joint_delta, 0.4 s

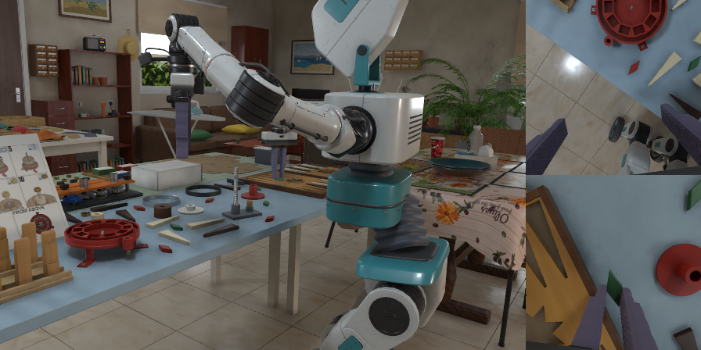R joints 93 58 -91 95 92 -91 -101, 484 -326 70, 0 0 -100, 67 74 0, 19. L joints 145 74 -114 102 -69 115 -117, 360 420 271, 0 0 -100, 56 -83 0, 128. Torso joints 289. Base. Camera -293 1272 427, 46 -87 -20, -88 -47 3

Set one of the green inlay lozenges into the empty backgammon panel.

R504536519408499474331490
